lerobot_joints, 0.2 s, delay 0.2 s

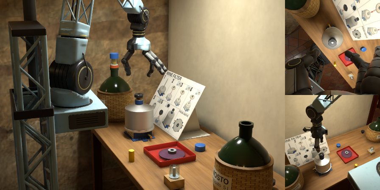R joints -43 10 -5 123 2 46 71, 448 314 333, 1 1 -100, 83 -55 0, 79, tips 0 -52 176, 30 125 157, 0 50 178, -30 124 157. Torso joints 491. Camera -205 -1573 774, 32 91 -27, 94 -34 0
{"j1.pos": -43.2, "j2.pos": 10.1, "j3.pos": -4.8, "j4.pos": 123.3, "j5.pos": 1.7, "j6.pos": 45.8, "j7.pos": 70.7, "grip.pos": 52, "thumb_x.pos": 0.0, "thumb_y.pos": -52.3, "thumb_z.pos": 175.6, "index_x.pos": 30.3, "index_y.pos": 124.9, "index_z.pos": 156.6, "middle_x.pos": 0.0, "middle_y.pos": 50.4, "middle_z.pos": 177.8, "ring_x.pos": -30.3, "ring_y.pos": 124.0, "ring_z.pos": 157.0, "t1.pos": 490.6}

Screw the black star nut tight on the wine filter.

{"j1.pos": -43.3, "j2.pos": 9.8, "j3.pos": -4.5, "j4.pos": 122.5, "j5.pos": 1.0, "j6.pos": 47.3, "j7.pos": 69.7, "grip.pos": 53, "thumb_x.pos": 0.0, "thumb_y.pos": -52.0, "thumb_z.pos": 175.6, "index_x.pos": 30.3, "index_y.pos": 124.8, "index_z.pos": 156.7, "middle_x.pos": 0.0, "middle_y.pos": 50.8, "middle_z.pos": 177.8, "ring_x.pos": -30.3, "ring_y.pos": 124.3, "ring_z.pos": 156.7, "t1.pos": 490.7}
